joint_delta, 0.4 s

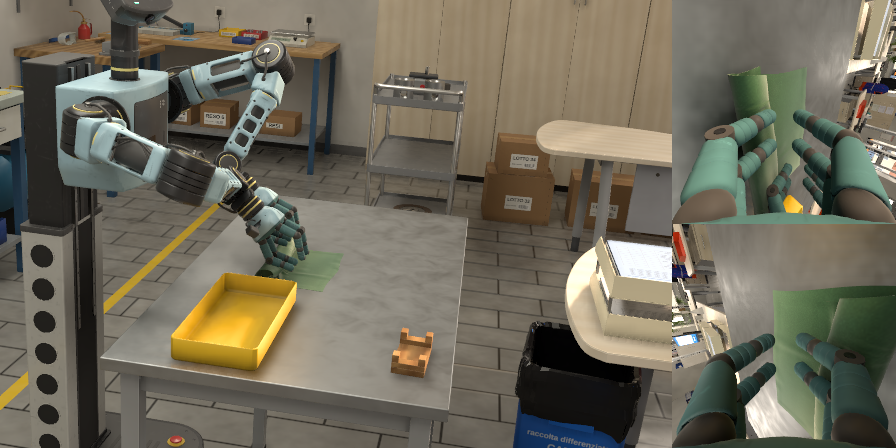R joints 83 28 -110 121 -155 84 106, 482 -54 47, 74 -1 -67, -67 1 -74, 21, tips 19 -17 131, 19 20 132, -19 19 132, -19 -17 131. L joints 116 12 -137 132 -144 73 138, 435 70 54, 74 -1 -67, 67 -2 74, 17, tips 19 17 131, 19 -16 131, -19 -16 131, -19 17 131. Torso joints 689. Base. Camera 850 -1814 728, -15 94 -31, 98 18 7

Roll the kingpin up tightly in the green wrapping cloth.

R511505510541509537507499t500500500i500499499m500500499r500500500 L496510488426502435454502t500500500i500498500m500498500r500500500 T499 B500500500
